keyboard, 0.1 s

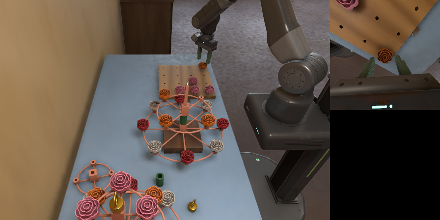R 220 652 1107, 0 100 0, -65 0 76, 52. Base. Camera 727, 1 68 73, 100 -2 0

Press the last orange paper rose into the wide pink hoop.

> f8 x3
